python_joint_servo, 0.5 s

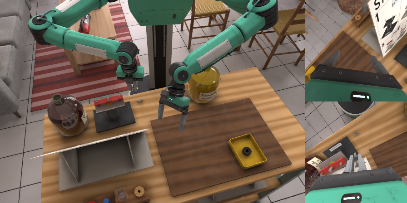R joints 89 40 -94 112 -93 86 -101, 527 -145 192, 1 0 -100, 11 99 0, 14. L joints 101 19 -115 89 -110 50 35, 723 14 199, 51 -18 -84, -66 -71 -25, 100. Torso joints 697. Base. Camera 1185 -40 975, -59 -2 -81, 2 100 -4
right.servo_j([1.555, 0.696, -1.644, 1.958, -1.627, 1.493, -1.768])
right.gripper.move(0.014)
left.servo_j([1.764, 0.324, -2.002, 1.546, -1.913, 0.868, 0.617])
left.gripper.move(0.100)
torso.move(0.697)
base.move(0.000, 0.000, 0.000)

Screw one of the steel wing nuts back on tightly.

right.servo_j([1.579, 0.821, -1.657, 1.920, -1.602, 1.491, -2.481])
right.gripper.move(0.000)
left.servo_j([1.762, 0.324, -2.003, 1.545, -1.915, 0.867, 0.618])
torso.move(0.698)
